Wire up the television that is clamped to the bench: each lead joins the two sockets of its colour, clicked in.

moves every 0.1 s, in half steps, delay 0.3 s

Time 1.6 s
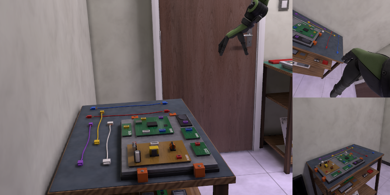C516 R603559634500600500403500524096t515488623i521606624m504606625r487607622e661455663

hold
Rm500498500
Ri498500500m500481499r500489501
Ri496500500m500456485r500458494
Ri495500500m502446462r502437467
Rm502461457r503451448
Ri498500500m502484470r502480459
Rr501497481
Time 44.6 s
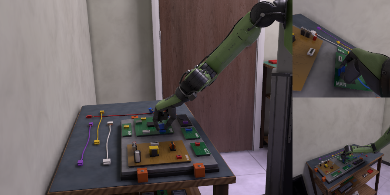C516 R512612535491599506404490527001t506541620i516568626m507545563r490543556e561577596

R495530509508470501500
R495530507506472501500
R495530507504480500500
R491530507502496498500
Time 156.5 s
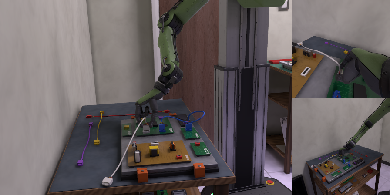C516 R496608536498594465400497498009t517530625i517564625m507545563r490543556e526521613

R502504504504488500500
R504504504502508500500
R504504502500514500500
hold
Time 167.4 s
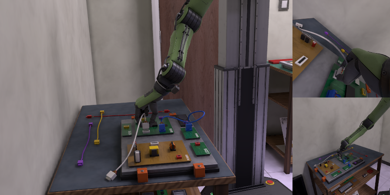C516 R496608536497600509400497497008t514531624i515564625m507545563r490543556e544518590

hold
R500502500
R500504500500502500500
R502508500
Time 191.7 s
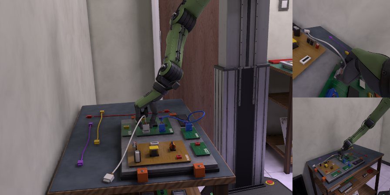C516 R496609536497600493401496485009t516530624i515563625m506545563r490543556e539518600

R495506506502506500500
R493504505500506500500t503538482i508460478
R495504507500510500500
R495504507502512500500
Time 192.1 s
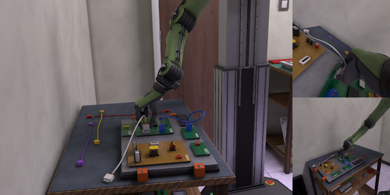C516 R495609536497600494401496487009t516530624i515563625m506545563r490543556e539518599

hold
R497506506502500500500
R500506504500490500500
R500506504500486500500
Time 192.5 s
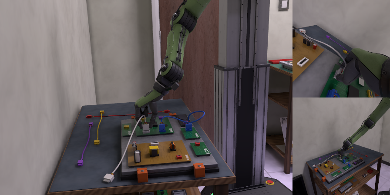C516 R495609536496600494400496493009t515530624i516563625m506545563r490543556e540518599

R498506502502488500500
R496506500502492500500
R496506502502502500500
R495508506500510500500
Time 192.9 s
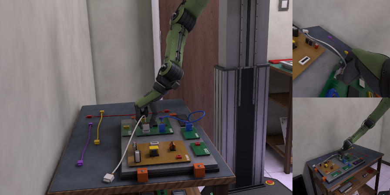C516 R495609536497600493401496486009t515530624i516563625m506545563r490543556e539518600

R495508506500512500500
R497508508502510498500
R499510508502500498500
R499510506502494498500
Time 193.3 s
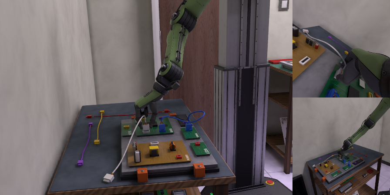C516 R495609536497600493401496489009t515530624i516563625m506545563r490543556e540518599

R499512508
hold
R497512508502502498500
hold
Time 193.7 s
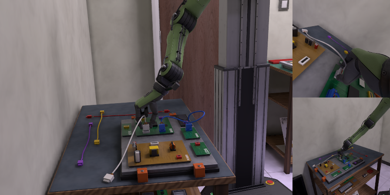C516 R495609536497600494401496488009t515530624i516563625m506545563r490543556e540518599

hold
hold
hold
Rt504539481i508459477
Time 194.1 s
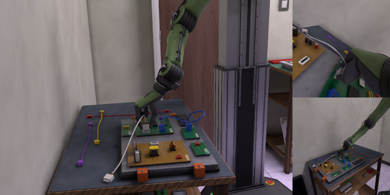C516 R495609536497600494401496489009t515530624i516563625m506545563r490543556e540518599

R499514506502502498500
hold
R499514508502504498500t505539480
R497516510
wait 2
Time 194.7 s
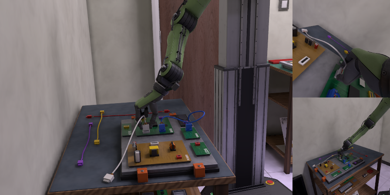C516 R496609536497600494401496489008t515531624i516564626m506545563r490543556e540519598

R497516510
hold
hold
hold
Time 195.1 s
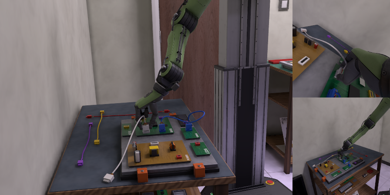C516 R496610536497600494401497490008t515532623i515564626m506545563r490543556e541519598

R497516510502502498500
R497516510502506498500
R499516510502508498500
R499516510502510498500
R497516508
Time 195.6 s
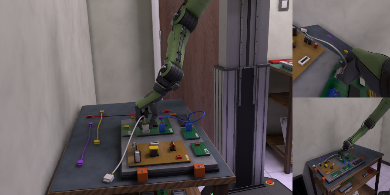C516 R496610536497600494400497491008t515532623i515565626m506545563r490543556e541519598

R497514510
R499514512
R499516512
R499516512504500498500
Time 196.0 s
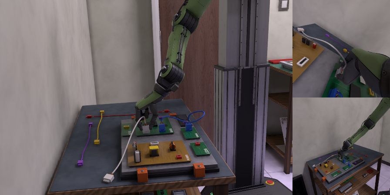C516 R496611536497600494400497496008t515532623i516565626m506545563r490543556e541519597

hold
hold
R499510506t503529488i505466485
R500504500500502500500t501510497i502488497
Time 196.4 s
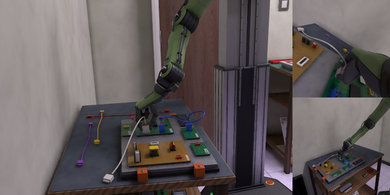C516 R496611536497600494400497495008t515532623i516565626m506545563r490543556e542519596

R500502498t500499500i500501500
R500502500t500498500i499502500
R502496498t500498500i499503500
R502488500500500502500t500497500i499504500
R502478500496498504500t500489500i500511499m500499505r500499504
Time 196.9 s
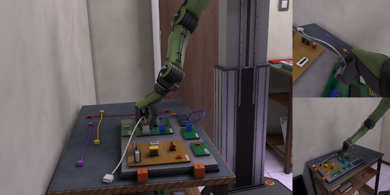C516 R496610536497600494400497496011t515530623i516566626m506545563r490543556e541519597

R500470504490498503500t500490501i500508500m500498507r500499505
R500462504482500502500i500504500m500499507r500499506
R501456506478500501500m500500506r500499506
R501458506478500499500t500499500r500499505
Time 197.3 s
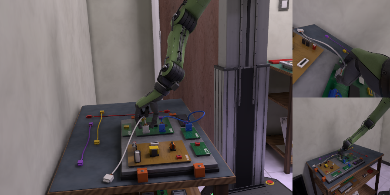C516 R496607536496600492400496495022t515523624i515575626m506544566r490542558e538518601

R499466506482500498500
R500482502490500499500m500500501
hold
hold
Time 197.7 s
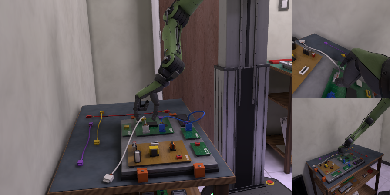C516 R496599536495597478400494496027t515518624i515576626m506543573r490540565e531511610

hold
hold
hold
R503488488490506499500t500504500i500495499
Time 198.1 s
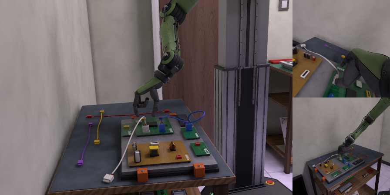C516 R496597536495597475400494496027t515518624i515576626m506543574r490540566e530511610

R507472473480514496500t501515498i501483497m500500498r500500498
R509446455470522495500t500506499i500493499m500501500r499500500
R513426441464528496500t500496501i500504501m500500501r500500501
R515410437464526498500i499509501
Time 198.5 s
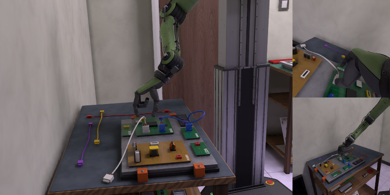C516 R496597535496596473400495498025t515519624i515575626m506543574r490540566e530510610

R517404442468522500500t500495501
R518400448471518503500
R517402454475514503500
R514422465481510504500
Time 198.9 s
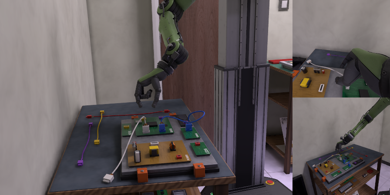C516 R499580522491586450402500518023t515521625i515573625m506543574r490540566e525505607

R510448479488506503500
R505474491
hold
R500498500498500500500
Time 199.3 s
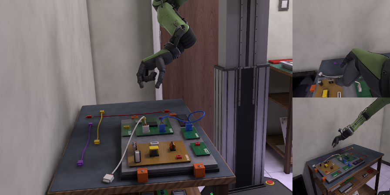C516 R502562513483577439404501527023t515520625i515574625m506543574r490540566e522499603

hold
hold
R502500498 B501500499
B505500496
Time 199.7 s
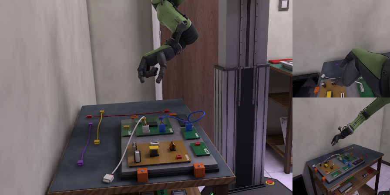C516 R502559512483576437404501528023t515520625i515574625m506543574r490540566e521499603

B514500491
B526500485
B537499479
R501502494 B547499473
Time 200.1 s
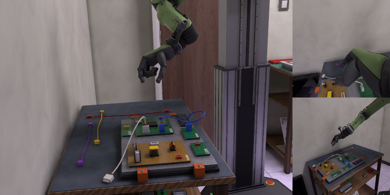C516 R502559512483576437404501528023t515520625i515574625m506543574r490540566e521499602

R498502496 B555498469
B561498466
B566498463
B569498463
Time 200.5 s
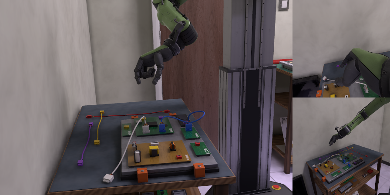C516 R498559504479576438406501534023t515520625i515574625m506543574r490540566e523498592

B571497461
B570497461
B568497463
B565498467
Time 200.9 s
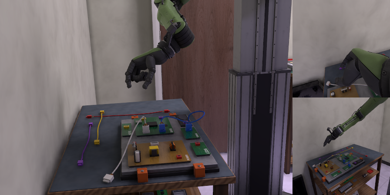C516 R490559494473576440409501542023t515520625i515574625m506543574r490540566e524498580

B559498469
B551498473
B542499476
B533499484
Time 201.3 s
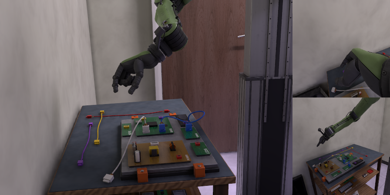C516 R480560480466576444415501553023t515520625i515574625m506543574r490540566e523498560

R502498504 B522499489
B511500494
hold
hold
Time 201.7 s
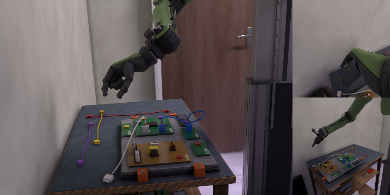C516 R474560474463576446418501558023t515520625i515574625m506543574r490540566e522498554

hold
hold
R500500496
hold
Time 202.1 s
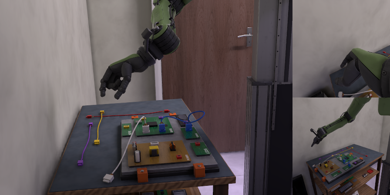C516 R473559473462576447419501559023t515520625i515574625m506543574r490540566e522499552

hold
hold
hold
R500508500e500508500
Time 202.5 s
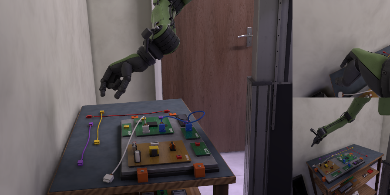C516 R473560473462576447419501559023t515520625i515574625m506543574r490540566e522499552

R500520498e500520500
R500532500e500532500
R500540500e500540500
R500550500e502548500
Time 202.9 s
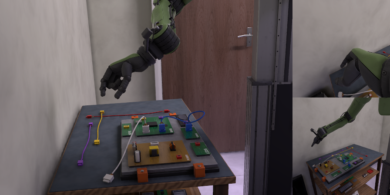C516 R473561473462576447419501559023t515520625i515574625m506543574r490540566e522501552

R502560500e506556499
R502558498e504554498
R502550498e502550500
R502548498e500548500
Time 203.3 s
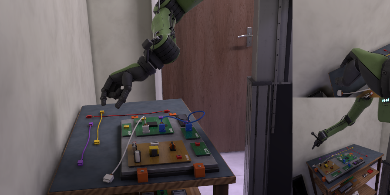C516 R473570473463576447419501559023t515520625i515574625m506543574r490540566e522510552

R502548500e500548500
R500550500e502548500
R500548500e500548500
R500548498e500546500
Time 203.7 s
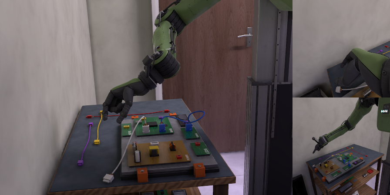C516 R473581473463576447419502559023t515520625i515574625m506543574r490540566e523521552

R502546498e500546500
R502548500e500548500
R502550500e502548500
R500550500e502548500
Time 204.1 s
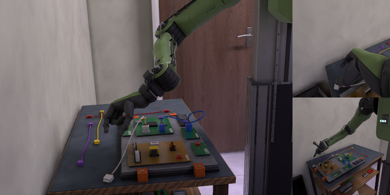C516 R473590473463576447419502559023t515520625i515574625m506543574r490540566e523530552

R500548498e500548500
R502542498e498544500
R502532498e496538502
R500520500e496524502
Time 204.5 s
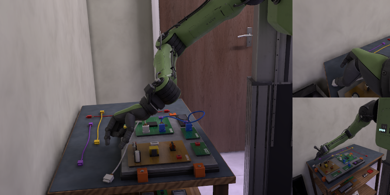C516 R473601473463576447419502559023t515520625i515574625m506543574r490540566e523540552

hold
hold
R500502500
R494514495502496498500
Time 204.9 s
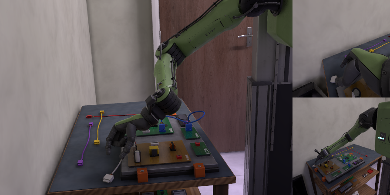C516 R473606473462576447419501559023t515520625i515574625m506543574r490540566e522546552

R487526490504494496500
R483538486505494494500
R482544484505496493500
R484542482505498493500
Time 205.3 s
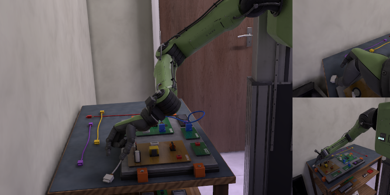C516 R472608472464577447418501557023t515520625i515574625m506543574r490540566e523548551

R488534484505498494500
R491528487505498494500
R493522491
R494514495502500498500
